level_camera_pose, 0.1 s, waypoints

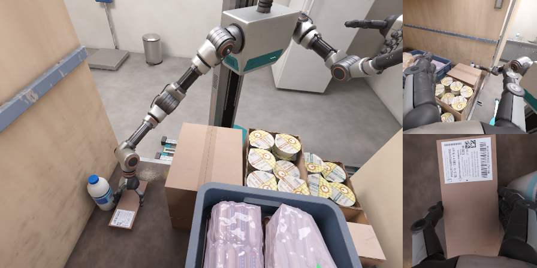R -311 966 458, -6 89 -45, -99 0 13, 99, tips 0 -58 146, 23 58 147, 0 58 147, -23 59 147. L 517 214 652, -95 7 -29, -29 -1 96, 126, tips 0 76 145, 23 -74 147, 0 -74 147, -23 -74 147. Base. Camera 1502, 3 72 69, 100 -4 0
R422742365494589455401500513099t500500500i500500500m500500500r500500500 L629553413405507471471499596126t500500500i500500500m500500500r500500500 B500500500

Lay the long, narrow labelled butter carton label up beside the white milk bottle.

R422742365493589455401500515084t500521500i500489501m500488501r500491501 L630553413405507471471499596126 B500499500
